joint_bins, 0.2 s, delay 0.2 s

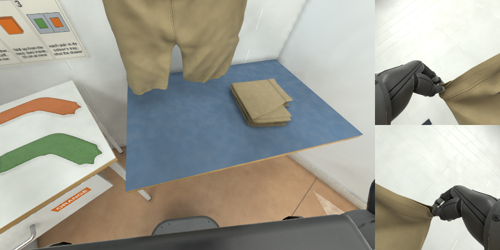R joints 133 45 -107 83 61 -26 52, 675 -198 595, 79 22 -57, 55 16 82, 0, tips 13 40 103, 18 50 105, 3 41 106, -11 39 102, -23 40 92. L joints 147 39 -119 98 45 -46 84, 623 145 595, 82 -7 -57, -57 5 -82, 0, tips 13 -32 105, 18 -45 106, 4 -42 105, -11 -38 102, -23 -40 92. Torso joints 684. Base. Head -5 52. Camera 128 -7 567, 60 -6 -80, -9 -100 0

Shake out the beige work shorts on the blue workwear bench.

143 97 118 75 192 142 77 1 128 128 128 128 128 128 128 128 128 128 128 128 128 128 128 132 111 130 79 163 153 94 0 128 128 128 128 128 128 128 128 128 128 128 128 128 128 128 128 128 128 128 128 128
